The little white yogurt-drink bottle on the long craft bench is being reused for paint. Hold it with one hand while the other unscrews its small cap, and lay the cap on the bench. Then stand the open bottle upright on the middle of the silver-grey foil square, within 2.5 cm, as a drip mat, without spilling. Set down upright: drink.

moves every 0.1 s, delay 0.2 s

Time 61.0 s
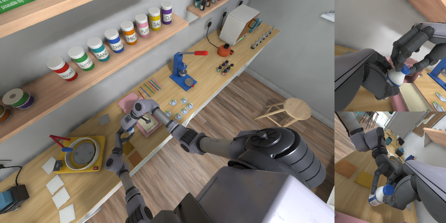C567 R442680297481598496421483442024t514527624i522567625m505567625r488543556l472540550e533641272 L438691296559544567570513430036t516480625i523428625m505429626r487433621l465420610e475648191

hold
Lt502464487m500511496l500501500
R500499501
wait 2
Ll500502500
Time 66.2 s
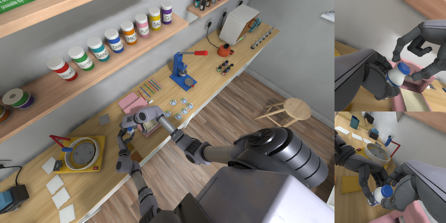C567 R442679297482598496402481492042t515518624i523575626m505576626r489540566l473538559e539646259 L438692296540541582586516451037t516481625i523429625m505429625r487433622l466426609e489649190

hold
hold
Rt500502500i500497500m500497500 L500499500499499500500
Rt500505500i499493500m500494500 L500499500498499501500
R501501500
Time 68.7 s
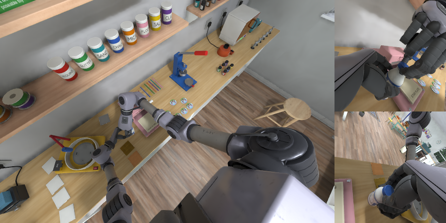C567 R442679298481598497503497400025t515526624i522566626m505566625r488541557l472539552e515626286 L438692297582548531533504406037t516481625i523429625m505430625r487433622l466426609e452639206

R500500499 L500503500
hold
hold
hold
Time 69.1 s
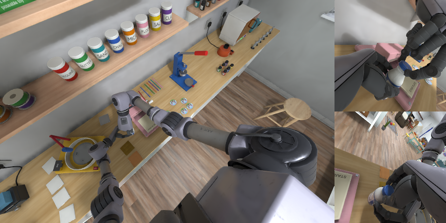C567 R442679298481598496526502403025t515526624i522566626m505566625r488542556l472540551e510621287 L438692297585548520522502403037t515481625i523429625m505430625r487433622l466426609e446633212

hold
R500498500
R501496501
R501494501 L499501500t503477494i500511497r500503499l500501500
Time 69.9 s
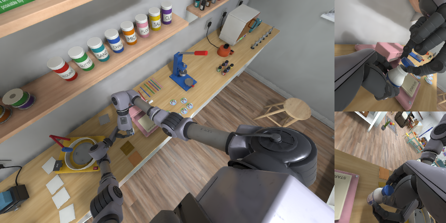C567 R443677298481598497526502403025t515526624i522566626m505566625r488543556l472540551e511621287 L438693297585549520523502403037t515481624i523429625m505430625r487433622l466427609e445632213

R501495500 L496502502501497500500
R502500499499501499500 L494502502501494500500
R504504498499502499500 L493503501502492500500
R505507496500503499500 L491503500502489500500
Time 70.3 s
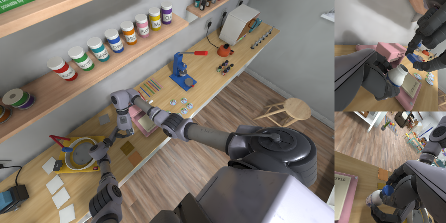C567 R443674298481598497526502403025t515526624i522566626m505566625r488543556l472540551e511622286 L437693298585548522524503403037t516481624i523428625m505430625r487433622l467427609e445632213

R504508496500504499500 L489502501502488500500
R505510495500504499500 L488502500503486499500
R506511495500505499500 L486502500504484499500
R508512494500505498500 L486503499504483499500
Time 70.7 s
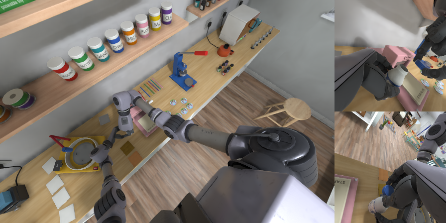C567 R445676296483598497522500402025t515526624i522566626m505566625r488543556l472540551e513625285 L433695298580548535538505408037t516481624i523428625m505430625r487433622l467427609e448636209

R509513493500506498500 L486502499504482500500t501477495i500512498r500503499l500501500
R509513493500506498500 L487501499504481500500
R511514492499506498500 L487501497504481499500
R512514492499506497500 L488501494504481499500
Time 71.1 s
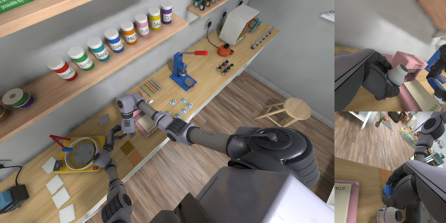C567 R448681294485599498514500401025t515526624i522566626m505566625r488543556l472540551e516629282 L427695299570544556558509419037t516481624i523428625m505430625r487433621l467427609e455640204

R513515491500507497500 L488500494504481499500
R514515490500508497500 L490500493504481499500
R516517489500508497500 L490501491503481500500
R516517489500509497500 L491501489503481500500
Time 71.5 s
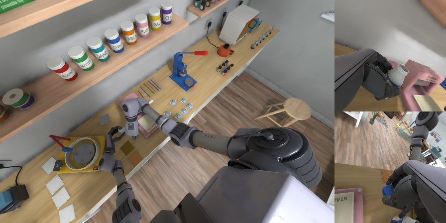C567 R453687291488599498505499400025t515526624i522566626m505566625r488543556l472540551e521634277 L421695298553540575578512439037t515481624i523429625m505430625r487433621l467428609e464645198

R516516488500509497500 L491500488503481499500
R517516488499509497500 L491500485503481499500
R517516488499508497500 L491501483503481499500
R517515489500508497500 L491501480503481499500
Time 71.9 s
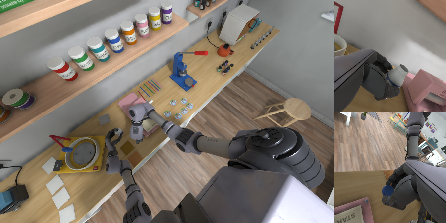C567 R460694286493600499492499400025t515526624i522566626m505566625r488543556l472540551e528639271 L415695294531536588592514462037t515481624i523429625m505430625r487433621l467428609e474647195

R516515489500508497500 L491501477503481499500
R515514490500507498500 L492501473503481499500
R513513491500506498500 L492501471504481500500
R511513493501506498500 L492500472505482500500
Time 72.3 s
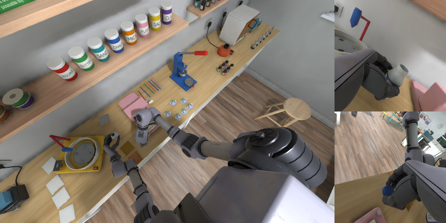C567 R467700281497600499480499402025t515526624i522566626m505566625r488543556l472540551e535644265 L411695286507531595598513488037t515481624i523429625m505430625r487433621l467428609e485648192

R509514494500505498500 L493500474505482501500
R505515497500503499500 L493500477504481501500
R502515499 L493500481503481500500
R500513500 L495501487501483497500i500512497r499502500l500501500
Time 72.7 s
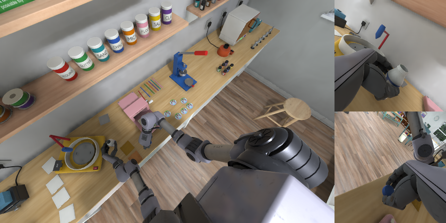C567 R472706278500600500472500404025t515526624i522566626m505566625r488543556l472540551e540646261 L407695274482525595598513515037t515481624i523429625m505430625r487433621l467428609e493648188

R500512500t503521494i499487496 L497500493499485495500
R500511500 L500498498499489494500
R500510500 L502494503499493493500
R500507500 L503491506499497494500
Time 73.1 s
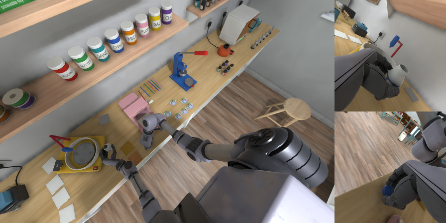C567 R472712278500600500471500404025t515526624i522566626m505566625r488543556l472540551e541646262 L404695267460524588591510539037t515481624i523429625m505430625r487433622l467429609e496648185

R500506500 L504488507499500496500
R500505500 L504488506500501497500
R501503499 L504489505500502498500
R500502500 L502494504
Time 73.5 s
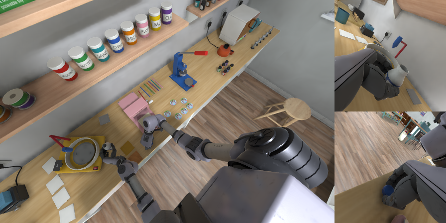C567 R472715278500600500471500404025t515526624i522566626m505566625r488543556l472540551e540645263 L405692269456528585589503545037t515481624i523429625m505430625r487433622l467429609e496648182

hold
R501503500 L500500500
hold
hold
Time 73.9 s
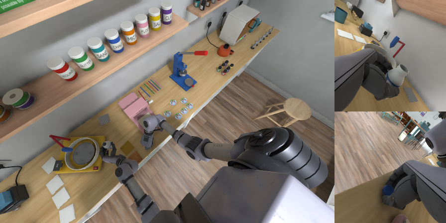C567 R472716278500600500471500404025t516526624i522566626m505566625r488543556l472540551e540645263 L406689271458529586590501544037t515481624i523429625m505430625r487433622l467429609e497649181

hold
Lt503477495i500511498r499503499l500501500
L500500500500500499500
hold
L500500499
Lt501477495i500512497r499502499l500501500
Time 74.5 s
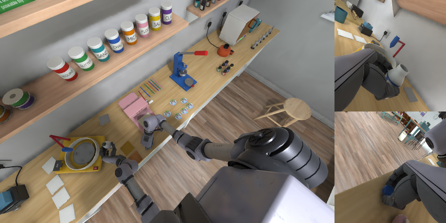C567 R473716278500600500471500404025t516525624i522566626m505566625r488543556l472540551e540645263 L406689271458530586590501544037t516481625i523428626m505430625r487433621l467429609e497649181

hold
hold
R501502499t501511498i500494499m500496499
R501501499t500499500i500499500m500499500
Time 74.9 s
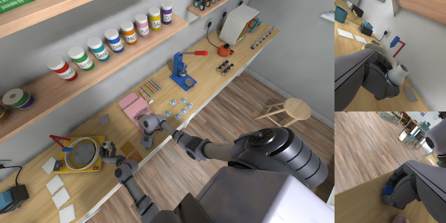C567 R473716278500600500471500404025t516526624i522566626m505566625r488543556l472540551e540645263 L406689271458530586590500544037t515481625i523429625m505430625r487433621l467430609e496649181

Ri500501500m500501500 Li500512497m500506498r499501500l500501500
R500501500
Rt500501500i500502500m500501500
R500499500t500499500i500502500m500502500
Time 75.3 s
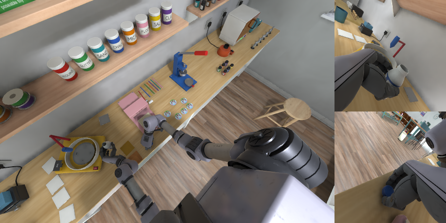C567 R473716278500600500471500404028t515523625i522566626m505567626r488543556l472540551e540646263 L406689271458530586590500544037t515481625i523429625m505429625r487432621l467431609e496649180

R500495499t500496500i501506500m500506500r500500501
R500488499t500491499i501511499m500510499r500498505l500499504
R501479500t500490500i501512500m500511500r500499505l501498505
R506473500t500493500i501508500r500499505l501498506
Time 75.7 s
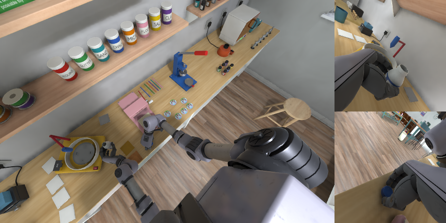C567 R473714278500600500471500404035t515521625i523571626m505571626r488543556l472540551e540646263 L406689270458530586590500544037t515481625i523429625m505429625r487432621l467431609e496649181

R520474499500501500500t500497500r500499505l500499504
R535477498r500499505l500500503 Lt503477494i500512497r499502500l500501500
R545479497l500500502
R548477497r500500502
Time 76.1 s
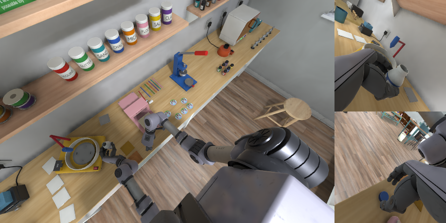C567 R478704277499600500470500404052t515513624i524580625m505580626r489540563l473538558e545647259 L406689271458530586590501544037t515481625i523429625m505429625r487432621l467431609e496649180

R545478496 Lt503478495i500512497r499503499l500501500
R539481496
R531484496
R523488497 Li500512497r499502500l500502500
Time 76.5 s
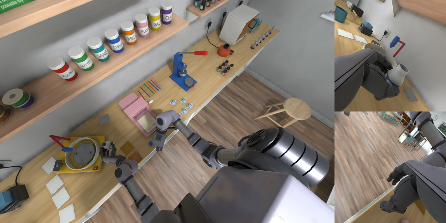C567 R496694276499600500470500404052t515513624i524581625m505580626r489540566l473538559e561650254 L406689271458530586590500544037t516481624i523428625m505429625r487432621l468432609e496649180

R513493498
hold
hold
R499500500
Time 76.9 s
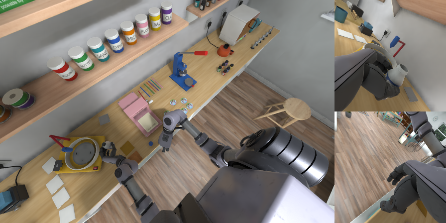C567 R505690275500600500470500404052t515513624i524581625m505580626r489540566l473538559e571649254 L406689270458530586590500544037t516481624i523428625m505429625r487432622l468434609e496649180

B501500500
B507497500
B519491500
B533485500
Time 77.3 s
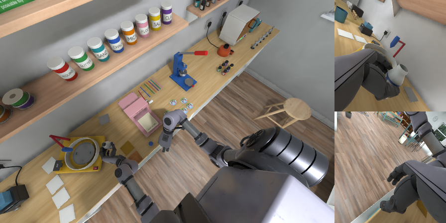C567 R504690275500600500470500404052t515513624i524581625m505580626r489540566l473538559e571649254 L406689271458530586590500544037t516481624i523428625m505429625r487432622l468434609e496649181

Lt501478495i500512497r499503499l500501500 B544480500
B552476499
B556474499
B556475500
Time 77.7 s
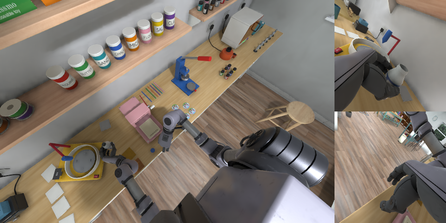C568 R500694276500600500471500404052t515513624i524581625m505580626r489540566l473538559e567654252 L401693271458530586590501544037t516481624i523428625m505429625r487433622l468435609e493653179

B553476500
B544480500
B534484500
B521491500
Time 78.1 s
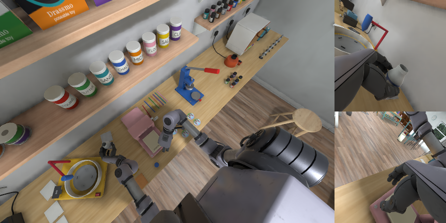C567 R495695274500600500471500404052t515513624i524581625m505580626r489540566l473538559e563654251 L397694269458529586590501544037t515481624i523428625m505429625r487433621l468435609e489653177

hold
hold
hold
hold
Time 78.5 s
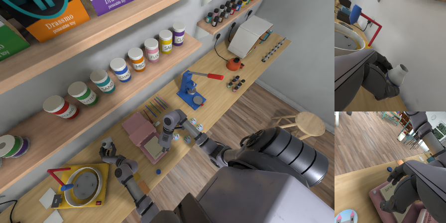C567 R501694274500600500471500404052t515513624i524581625m505580626r489540566l473538559e568653254 L403693269458530586590500544037t515481624i523428625m505429625r487433621l468435609e494652180

hold
hold
L494503502500499500500
L488507504500498500500
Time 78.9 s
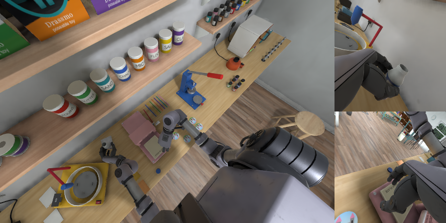C567 R501694274500600500471500404052t515513624i524581625m505580626r489540566l473538559e568653254 L403693269458530586590500544037t515481624i523428625m505429625r487433621l468435609e494652180

L482509507500497500500
L479510508500496500500
L476510511500495500500
L476511513500494500500
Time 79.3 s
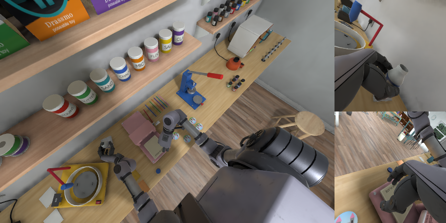C567 R501694274500600500471500404052t515513624i524581625m505580626r489540566l473538559e568653254 L398696271455529584588500547037t515481624i523428625m505429625r487433621l468435609e490652183

L480514510500495500500
L486518508500497500500
L492518505
L496516505
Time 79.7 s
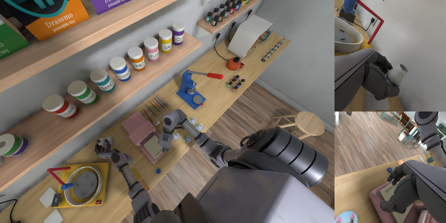C567 R501693274500600500471500404052t515513624i524581625m505580626r489540566l473538559e568653254 L388701275449529581585501553037t515481624i523428625m505429625r487433621l468435609e481651193

L499512503
L500507501
L500505500
L500503500
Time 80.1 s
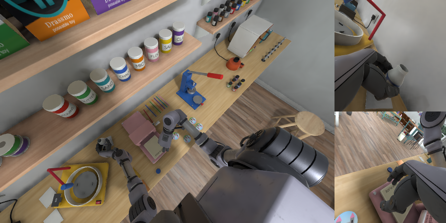C567 R501693274500600500471500404052t515513624i524581625m505580626r489540566l473538559e568653254 L386707277449529581585501553037t515481624i523428625m505429625r487433621l468435609e476650200

hold
Li500512498r499502500
hold
hold
L500501500t501489498i500506499m500503499r500501500
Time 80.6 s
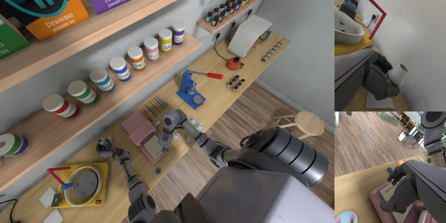C567 R501694274500600500471500404052t515513624i524581625m505580626r489540566l473538559e568653254 L386708277449529581585501553037t515481624i523428625m505429625r487432622l468435609e475649201

Lt500501500i500500499m500501500
Lm500499500r500499500l500499500
Li500499500
Lt500499500i500499500m500498500r500498500l500498500
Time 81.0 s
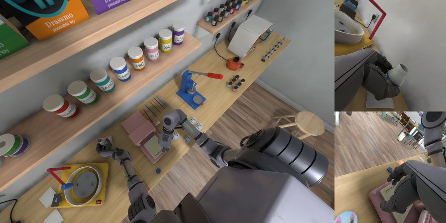C567 R501694274500600500471500404052t515513624i524581625m505580626r489540566l473538559e568653254 L386708277449529581585501553038t516482624i523428625m505429625r487432622l468435609e475649201

Lt500501500i500498500r500498500l500498500
Lt500504500i500495500m500495500r500495500l499495500
Lt500507500i501492501m500491500r499489500l498489500
Lt500508500i501490501m500489500r499488500l497487500
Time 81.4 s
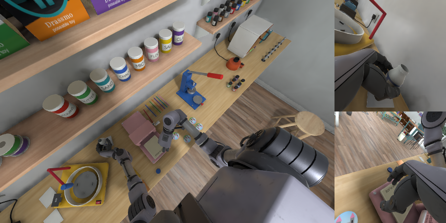C567 R501694274500600500471500404052t515513624i524581625m505580626r489540566l473538559e568653254 L386708277449529581585501553041t516483625i523426625m505427625r487430622l468433609e475649201

Lt500508500i501490500m500489500r499487500l497486500
Lr499491500
hold
hold
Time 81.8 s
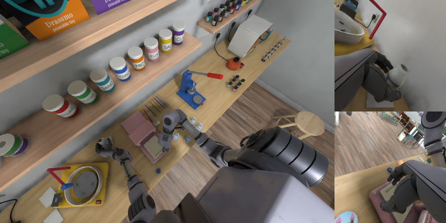C567 R501694274500600500471500404052t515513624i524581625m505580626r489540566l473538559e568653254 L386708277449529581585501553060t516491625i524415626m505416626r486418622l465419610e475649201

hold
L502497497l500499500
L505493492
L508488486
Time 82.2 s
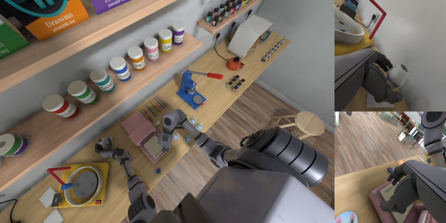C567 R501694274500600500471500404052t515513624i524581625m505580626r489540566l473538559e568653254 L386708277449529581585501553067t515494625i524412625m505412625r486412622l464415610e475649201

L511483482l500499500
L513478478500500500500l500498500
L515475475
L516473475
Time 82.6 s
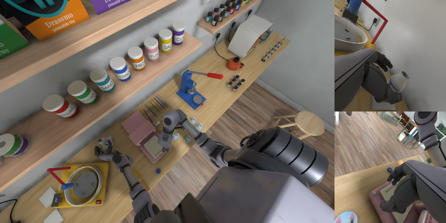C567 R501694274500600500471500404052t515513624i524581625m505580626r489540566l473538559e568653254 L390702271449529581584500554067t515495625i524412625m505412625r486412622l464413610e481651193

L515475476
L512479479
L510483483
L507488489
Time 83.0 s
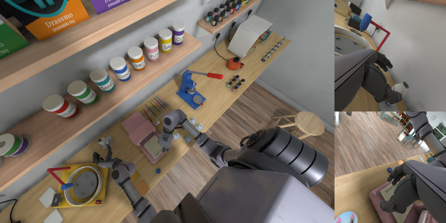C567 R501694274500600500471500404052t515513624i524581625m505580626r489540566l473538559e568653254 L397692261449530580584500554067t515495625i524412625m505412625r486412622l463412609e491652178

L503494495
hold
L500500500
hold
